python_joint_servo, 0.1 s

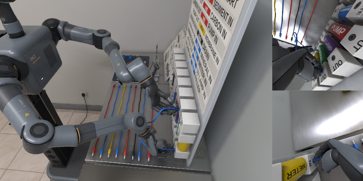R joints 52 49 -71 79 34 -54 -159, 757 -261 78, 87 26 -41, -17 -62 -77, 2, tips 14 42 121, 25 58 124, 6 62 125, -13 54 121. L joints 83 14 -73 63 56 -44 -127, 756 -184 274, 87 -49 -9, 18 14 97, 2, tips 13 -39 123, 24 -58 126, 6 -57 125, -13 -49 119. Torso joints 769. Base. Camera 667 -664 791, -10 74 -67, 99 11 -3
right.servo_j([0.916, 0.862, -1.232, 1.378, 0.592, -0.937, -2.775])
right.gripper.move(0.002)
right.move_thumb(0.014, 0.042, 0.121)
right.move_index(0.025, 0.058, 0.124)
right.move_middle(0.006, 0.062, 0.125)
right.move_ring(-0.013, 0.054, 0.121)
left.servo_j([1.454, 0.241, -1.275, 1.092, 0.984, -0.769, -2.209])
left.gripper.move(0.002)
left.move_thumb(0.013, -0.039, 0.123)
left.move_index(0.024, -0.058, 0.126)
left.move_middle(0.006, -0.057, 0.125)
left.move_ring(-0.013, -0.049, 0.119)
torso.move(0.769)
base.move(0.000, 0.000, 0.000)

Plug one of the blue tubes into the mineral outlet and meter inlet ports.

right.servo_j([0.908, 0.874, -1.230, 1.398, 0.581, -0.934, -2.765])
right.gripper.move(0.000)
right.move_thumb(0.021, 0.066, 0.109)
right.move_index(0.024, 0.042, 0.117)
right.move_middle(0.006, 0.050, 0.120)
left.servo_j([1.446, 0.260, -1.275, 1.134, 0.959, -0.775, -2.182])
left.gripper.move(0.000)
left.move_thumb(0.021, -0.070, 0.108)
left.move_index(0.022, -0.034, 0.116)
left.move_middle(0.006, -0.045, 0.120)
left.move_ring(-0.013, -0.050, 0.119)
base.move(0.000, 0.000, 0.002)
